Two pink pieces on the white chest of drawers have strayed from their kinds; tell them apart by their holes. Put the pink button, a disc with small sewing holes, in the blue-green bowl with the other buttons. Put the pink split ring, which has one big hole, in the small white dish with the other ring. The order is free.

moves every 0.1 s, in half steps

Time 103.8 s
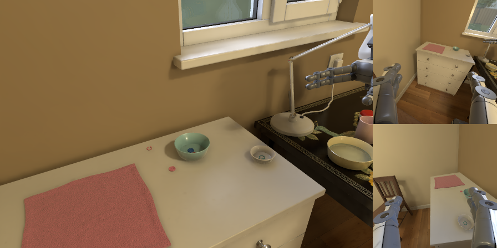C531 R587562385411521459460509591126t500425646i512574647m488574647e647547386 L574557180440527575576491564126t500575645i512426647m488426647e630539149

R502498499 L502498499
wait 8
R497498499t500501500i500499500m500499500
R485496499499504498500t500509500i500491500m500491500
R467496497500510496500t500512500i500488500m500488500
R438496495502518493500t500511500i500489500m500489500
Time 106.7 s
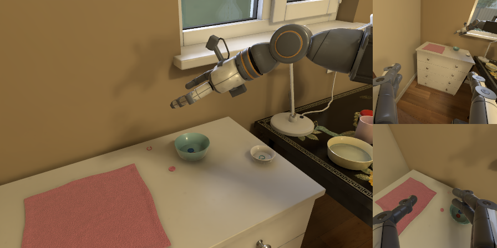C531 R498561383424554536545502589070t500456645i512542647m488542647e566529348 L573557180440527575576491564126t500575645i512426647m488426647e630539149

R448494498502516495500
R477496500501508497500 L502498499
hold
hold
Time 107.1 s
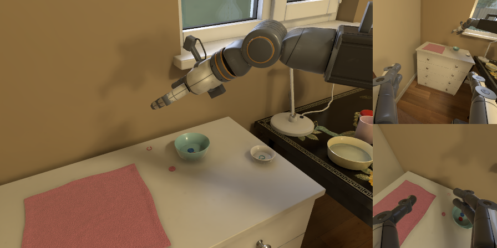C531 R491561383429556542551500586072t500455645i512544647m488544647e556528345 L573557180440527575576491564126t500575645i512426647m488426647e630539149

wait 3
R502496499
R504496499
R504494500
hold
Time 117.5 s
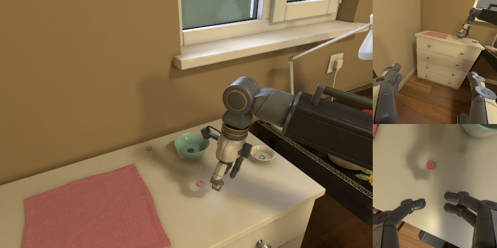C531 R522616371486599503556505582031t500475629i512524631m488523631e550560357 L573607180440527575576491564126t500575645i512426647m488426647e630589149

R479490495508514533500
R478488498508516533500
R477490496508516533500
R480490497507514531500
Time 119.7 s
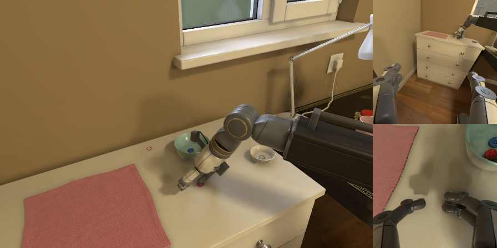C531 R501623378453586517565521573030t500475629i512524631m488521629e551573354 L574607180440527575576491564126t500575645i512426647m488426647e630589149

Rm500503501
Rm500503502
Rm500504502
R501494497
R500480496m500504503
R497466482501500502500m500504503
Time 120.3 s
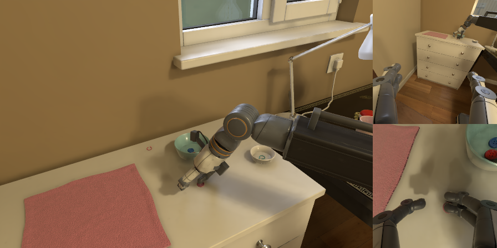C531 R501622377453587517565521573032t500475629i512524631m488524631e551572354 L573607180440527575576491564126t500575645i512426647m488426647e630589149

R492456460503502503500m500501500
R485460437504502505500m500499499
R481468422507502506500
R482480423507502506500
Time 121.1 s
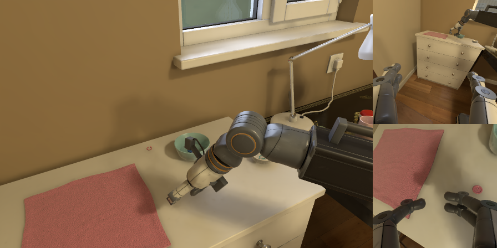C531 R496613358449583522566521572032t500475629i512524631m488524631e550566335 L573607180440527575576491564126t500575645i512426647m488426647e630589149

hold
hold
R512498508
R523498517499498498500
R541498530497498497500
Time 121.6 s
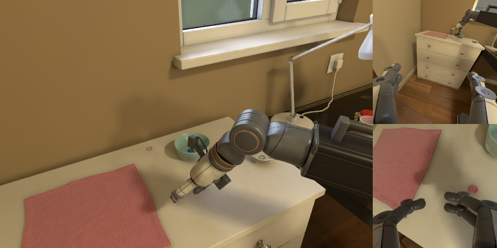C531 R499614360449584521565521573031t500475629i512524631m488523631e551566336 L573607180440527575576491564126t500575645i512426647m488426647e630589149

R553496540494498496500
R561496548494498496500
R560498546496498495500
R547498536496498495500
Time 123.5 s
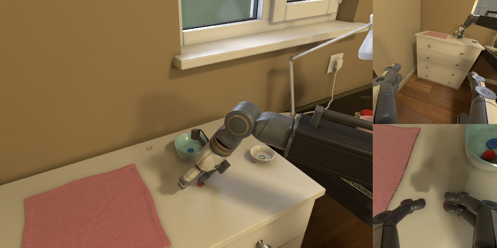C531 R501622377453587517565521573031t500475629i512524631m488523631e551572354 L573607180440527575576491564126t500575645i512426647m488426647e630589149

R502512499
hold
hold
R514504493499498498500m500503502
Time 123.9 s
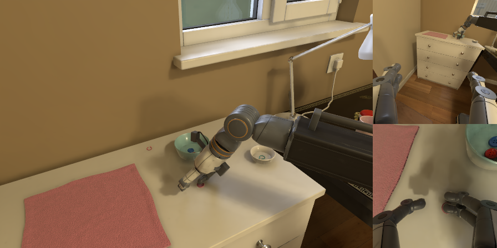C531 R501623377453587517565521573030t500475629i512524631m488521629e551573354 L574607180440527575576491564126t500575645i512426647m488426647e630589149

R529504485497494497500
R547504478493490494500m500504503
R557504475493486492500m500505503
R554504473493488494500
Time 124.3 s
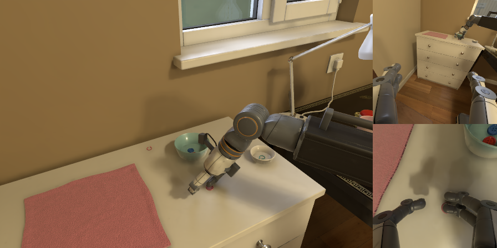C531 R507623374455588513562521576030t500475629i512524631m488521629e557572353 L573607180440527575576491564126t500575645i512426647m488426647e630589149

R542504480494490496500m500506503
R524502489m500506504
Rm500506504
R504504499m500506504
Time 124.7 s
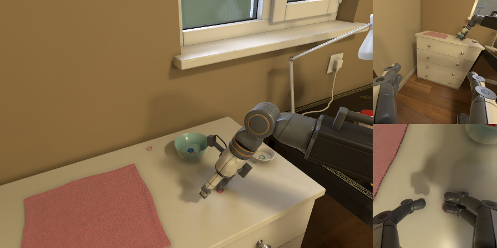C531 R514623371457590508558521579031t500475629i512524631m488522630e561571353 L574607180440527575576491564126t500575645i512426647m488426647e630589149

Rm500507504
hold
hold
R504490500499500498500
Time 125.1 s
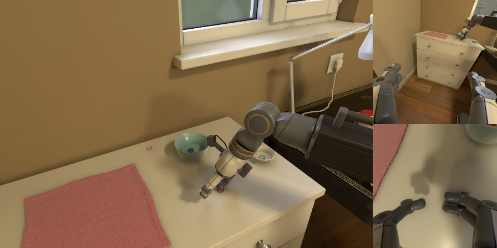C531 R514623371457590508558521579031t500475629i512524631m488522630e561571352 L574607180440527575576491564126t500575645i512426647m488426647e630589149

R505478502500498494500m500508504
R510474503499494485500m500506503
R514480503499492475500m500498499
R519484506499490468500m500495497
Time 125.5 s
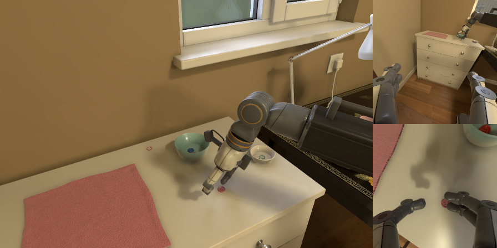C531 R517620371469595506557514581034t500475629i512524631m488528633e558566354 L573607180440527575576491564126t500575645i512426647m488426647e630589149

R519486506499488464500
R520486508499488464500
R519488506499488468500
R516490503499492475500m500499500
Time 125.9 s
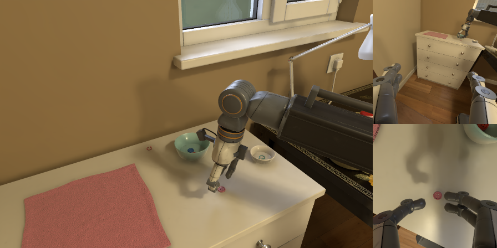C531 R521618373490599504552502585032t500475629i512524631m488524631e548562357 L573607180440527575576491564126t500575645i512426647m488426647e630589149

R511492500500494483500
hold
R504496500
hold
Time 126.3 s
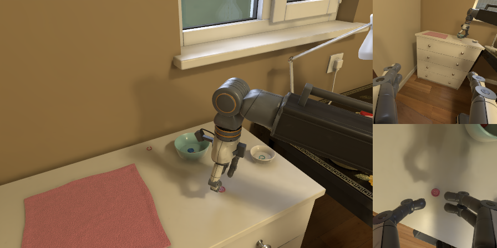C531 R522617373496600504551498586031t500475629i512524631m488524631e545561357 L573607180440527575576491564126t500575645i512426647m488426647e630589149

hold
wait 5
R501510502
R499522503499500498500
R500534504
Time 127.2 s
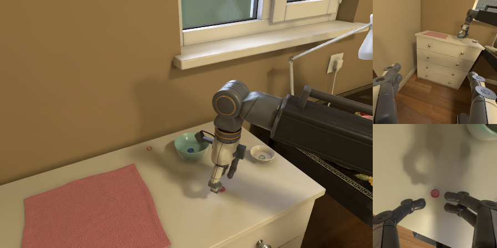C531 R522620373496600504551498586031t500475629i512524631m488524631e545563358 L573607180440527575576491564126t500575645i512426647m488426647e630589149

R499538503
R501534502
R502524499
hold
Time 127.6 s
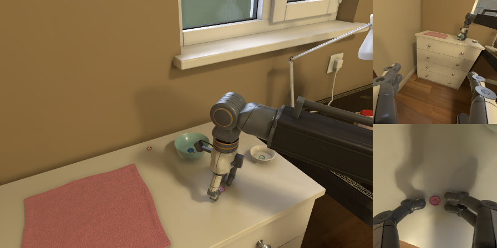C531 R521627374497600504551498586031t500475629i512524631m488523630e544568358 L573607180440527575576491564126t500575645i512426647m488426647e630589149

R502502499
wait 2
Rt500504501i500495500m500496501
hold
Rt500504500i500495500m500496501
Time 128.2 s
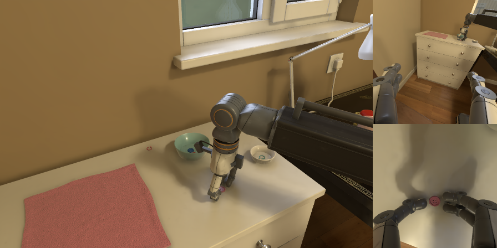C531 R521627374497600504551498586025t500478629i512520631m488520630e544569358 L574607180440527575576491564126t500575645i512426647m488426647e630589149

Rt500503500i500495500m500496501
Ri500495500m500496500
Rt500503500i500495500m500496500
Ri500495500m500496501
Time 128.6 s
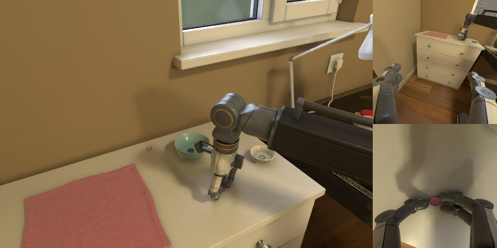C531 R521627374497600504551498586017t500481629i512515631m488516630e544569358 L573607180440527575576491564126t500575645i512426647m488426647e630589149

Rt500503501i500495500m500496501
Rt500503501i500495500m500496501
Rt500501501i500495500m500496501
Rt500501499i500499499m500499500
Rt500502498i500498498m500498499
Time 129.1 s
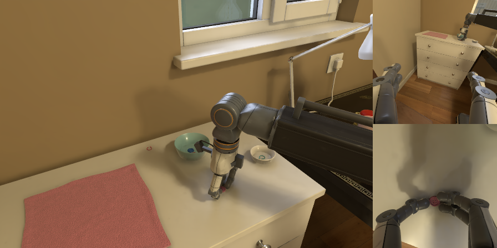C531 R522626374497600504551498586013t500482630i512511632m488514631e544569358 L574607180440527575576491564126t500575645i512426647m488426647e630589149

Rt500503498
Rm500499499
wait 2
R500492500
R500482500501500502500
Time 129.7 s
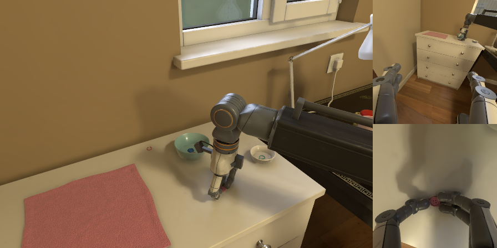C531 R521627374497600504551498586013t500483629i512512631m488514630e544569358 L573607180440527575576491564126t500575645i512426647m488426647e630589149

R501466502501500504500i500497498m500497499
R500456504503500507500
R492448518506502517500
R480446533509502524500
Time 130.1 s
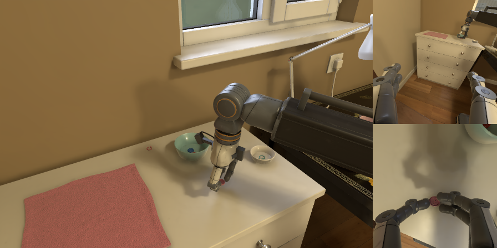C531 R520619375491599506551499586013t500483629i512511630m488514630e547562358 L573607180440527575576491564126t500575645i512426647m488426647e630589149

R473448548510504533500
R466452558512504538500
R464456563513506540500
R464462563513506540500
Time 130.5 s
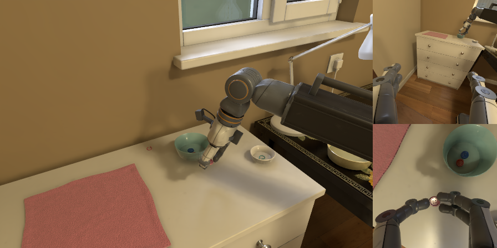C531 R513610386468594514553505585013t500483629i512511630m488514630e552558364 L573607180440527575576491564126t500575645i512426647m488426647e630589149

R464472563513504540500
R464480563514504542500
R464488563514504542500
R464496563513506540500
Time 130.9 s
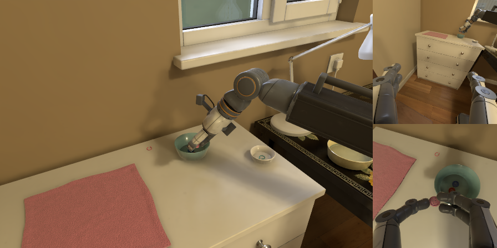C531 R504606399444580522553513584013t500483629i512511630m488514630e558561370 L573607180440527575576491564126t500575645i512426647m488426647e630589149

R465508560512506538500
R467518555511506536500
R476516543509504531500
R483512530508502521500
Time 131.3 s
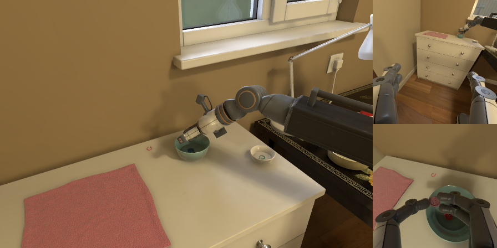C531 R497608410428563530552520583013t500483629i512511630m488514630e560572376 L573607180440527575576491564126t500575645i512426647m488426647e630589149

R492504514
R497500503501500504500
R502496499
Rt500503499i500498500m500497499
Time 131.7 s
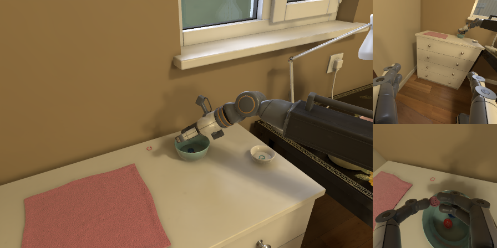C531 R495609412425559531551521583013t500483629i512511630m488514630e560575377 L573607180440527575576491564126t500575645i512426647m488426647e630589149

hold
hold
hold
hold
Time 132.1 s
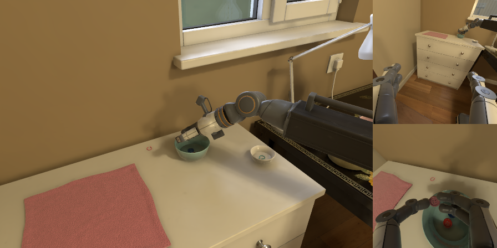C531 R496609412425559531551521583013t500483629i512511631m488514630e560575377 L573607180440527575576491564126t500575645i512426647m488426647e630589149

R503496497
hold
hold
hold
R502508499
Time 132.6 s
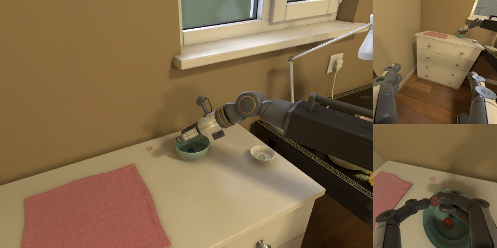C531 R496609412425559531551521583013t500483629i512511631m488514630e560575377 L573607180440527575576491564126t500575645i512426647m488426647e630589149

R501522497
R503530497
R503526497
R501514497t500501500i500499500m500499500
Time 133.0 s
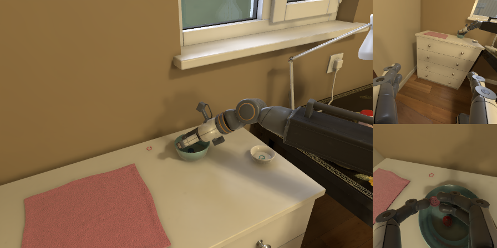C531 R496614411425559531551521584013t500483629i512511631m488514630e560580376 L573607180440527575576491564126t500575645i512426647m488426647e630589149

Rt500499500i500501500m500501500
Rt500498500i500503500m500502500
Rt500497500m500503500
Rt500499500i500505500m500502500
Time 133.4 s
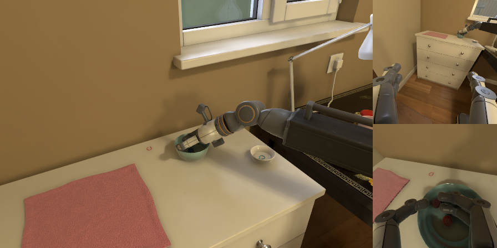C531 R496615411425559531551521584016t500481629i512513631m488516630e560580376 L573607180440527575576491564126t500575645i512426647m488426647e630589149

Rt500501500
hold
hold
hold
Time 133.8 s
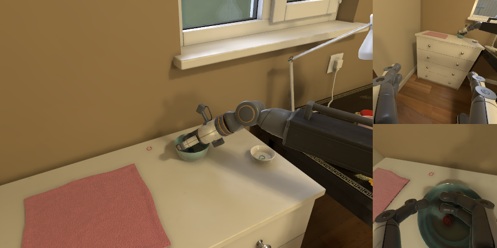C531 R496615411425559531551521583018t500482629i512517631m488517630e560580376 L573607180440527575576491564126t500575645i512426647m488426647e630589149

hold
R502482499
R504470499503500501500t500496500i500504499m500504500
R512466498508504505500t500488501i500512499m500512500
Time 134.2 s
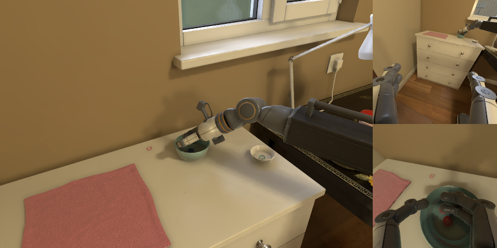C531 R496612411425558531551521584021t500480629i512518631m488518630e560578376 L573607180440527575576491564126t500575645i512426647m488426647e630589149

R519474495514506508500t500483504i500520507m500520508
R526484490519506510500t500482511i500525516m500525516
R528490490522506513500t500475514i500526514m500527514
R529492491524508512500t500473511i500523508m500523508
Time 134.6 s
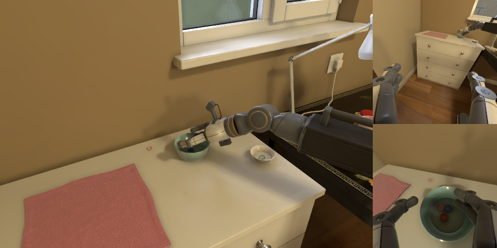C531 R501609410422547542553514584077t500454642i512548645m488548646e566580370 L573607180440527575576491564126t500575645i512426647m488426647e630589149

R527492492522508513500t500470506i500524503m500524503
R527494492522508513500t500477502i500518502m500518502
R530494493522508513500t500485500
R530492493522510513500t500493499i500508499m500509498
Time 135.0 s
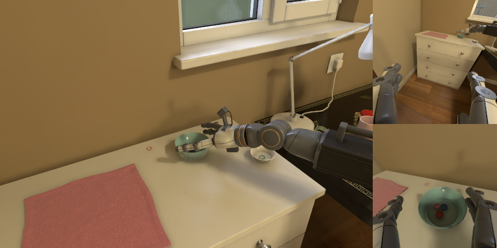C531 R506608409422533552557506582126t500426646i512569648m488569648e572586362 L573607180440527575576491564126t500575645i512426647m488426647e630589149

R527492492522508513500m500505499
R522494492519506510500m500504499
R517496494514506508500
R509496497508504505500
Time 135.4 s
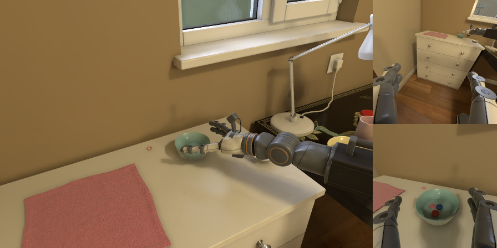C531 R510607408422522559561501580126t500425645i512573647m488574647e577592357 L573607180440527575576491564126t500575645i512426647m488426647e630589149

hold
hold
hold
hold
R501510502
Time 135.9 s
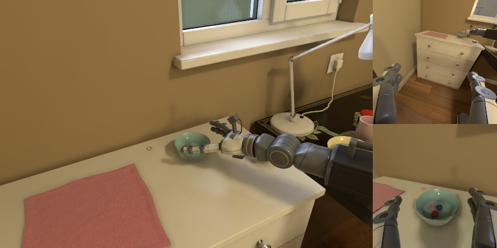C531 R510607408422521559561500579126t500425645i512574647m488574647e577593356 L573607180440527575576491564126t500575645i512426647m488426647e630589149

R498524505
R495538510
R493542511t500505500i500496500m500496500
R495542508t500513500i500488500m500488500
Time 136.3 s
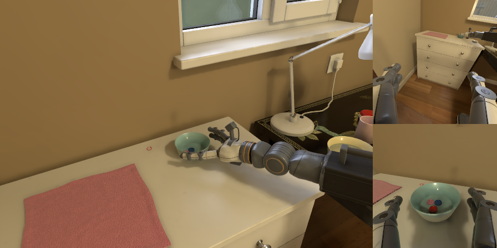C531 R509615410422521559561500579126t500428646i512571647m488572647e576599358 L573607180440527575576491564126t500575645i512426647m488426647e630589149

R496534506t500512500i500488500
R500518504t500510500i500489500m500489500
Rt500507500i500489500m500489500
Rt500506500i500489500m500489500
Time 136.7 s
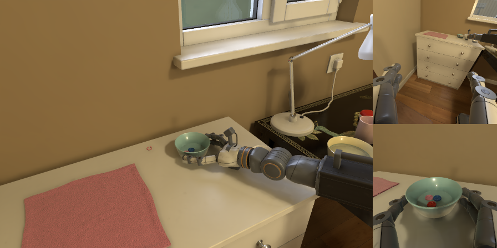C531 R508619411422521559561500579099t500441646i512556647m488556647e575603359 L573607180440527575576491564126t500575645i512426647m488426647e630589149

Rt500505500i500501500m500489500
Rt500493500m500489500
Rm500489495
Rt500501500i500498500m500500499
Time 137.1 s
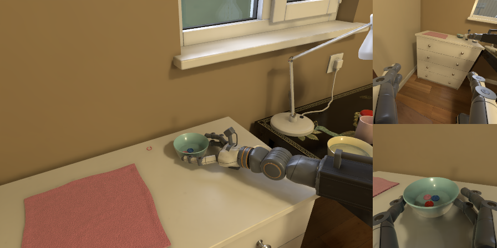C531 R508619411422521559561500579098t500435646i512559647m488543645e575603359 L573607180440527575576491564126t500575645i512426647m488426647e630589149

Rt500512501i500492501m500499501
Rt500519500i500487500m500496502
Rt500517500i500488500m500491501
Rt500515500i500487500m500488500
Rt500515500i500486500m500487499
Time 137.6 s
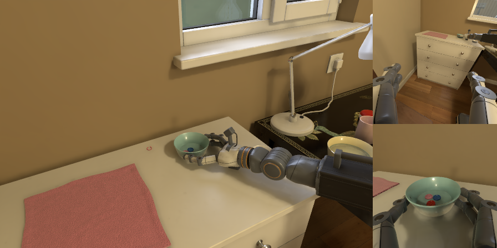C531 R508619410422521559561500579089t500444646i512555647m488546646e575603359 L573607180440527575576491564126t500575645i512426647m488426647e630589149

hold
hold
hold
R499484498
R496472500m500490500
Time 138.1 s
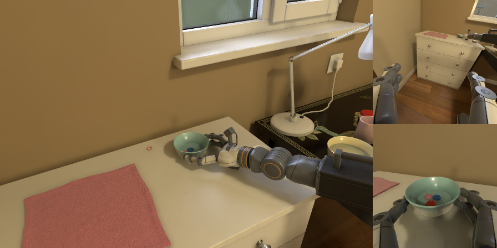C531 R508618410422521559561500579089t500443645i512554647m488545646e575602359 L573607180440527575576491564126t500575645i512426647m488426647e630589149

R482470498499498498500
R466478495497496497500
R451484495497496497500
R445488495497496497500
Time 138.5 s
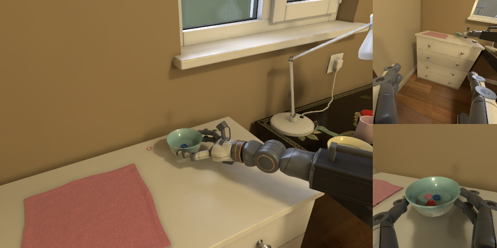C531 R502614410421523558559501581089t500443645i512554647m488545646e569598360 L573607180440527575576491564126t500575645i512426647m488426647e630589149

R442492494499494496500
R442492494498494494500
R451492495497496497500
R464492496497496497500
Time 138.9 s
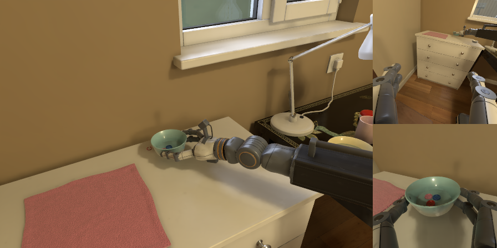C531 R490613409421527554557500582089t500443645i512554647m488545646e559595361 L573607180440527575576491564126t500575645i512426647m488426647e630589149

R482496496
hold
hold
R502496499
hold
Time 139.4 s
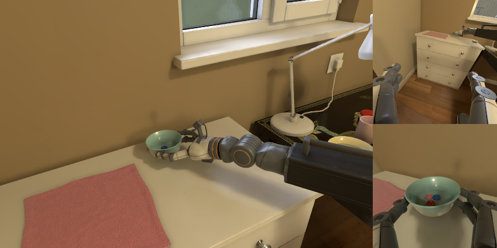C531 R488613408420528553555500583089t500443645i512554647m488545646e557595361 L573607180440527575576491564126t500575645i512426647m488426647e630589149

R497496503
R489498511501500502500
R478502521501500504500
R470504528504502505500
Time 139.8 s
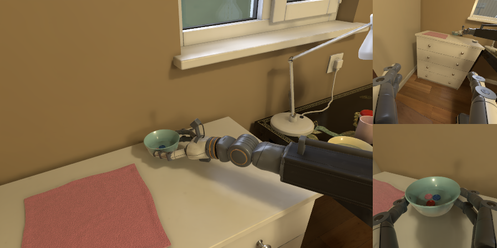C531 R485614410420527553555500583089t500443645i512554647m488545646e554596363 L573607180440527575576491564126t500575645i512426647m488426647e630589149

R469506526
R477510519501500504500
R489512511
R500512504501500502500
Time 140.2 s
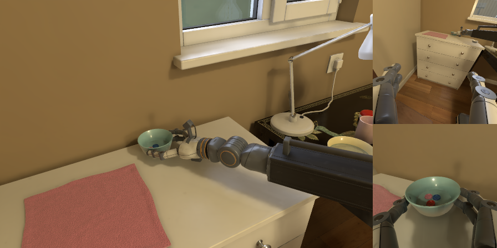C531 R480616415419524554556501583089t500443645i512554647m488545646e549599367 L573607180440527575576491564126t500575645i512426647m488426647e630589149

R502508499
hold
hold
hold
hold
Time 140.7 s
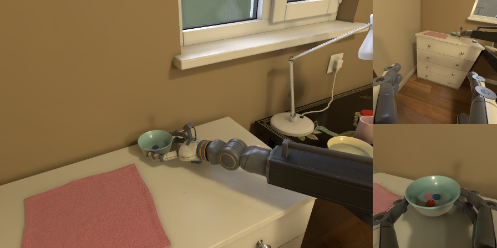C531 R480618415419524554556500583089t500444645i512554647m488545646e549601367 L573607180440527575576491564126t500575645i512426647m488426647e630589149

hold
hold
hold
R509496495499500498500
